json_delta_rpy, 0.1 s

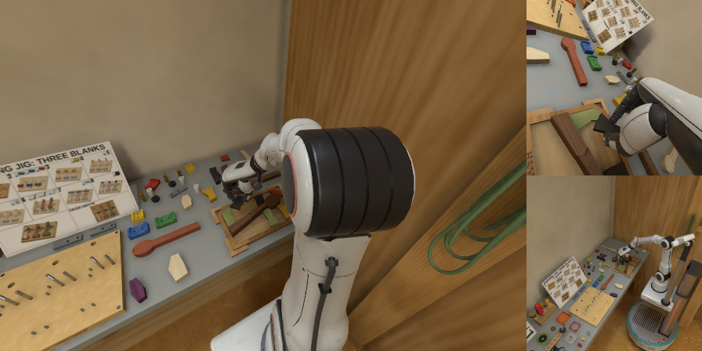R 534 -57 76, 3 0 -100, 76 65 2, 10, tips 21 44 176, 22 86 178, 10 64 89, -15 60 80, -31 59 73. Base. Camera 15 116 672, 66 -36 -66, -48 -88 0

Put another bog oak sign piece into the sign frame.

{"arm": {"position": {"x": -17.5, "y": -4.3, "z": 0.3}, "rotation": {"roll": 0.1, "pitch": -0.1, "yaw": 8.0}, "grip": 0.00}}
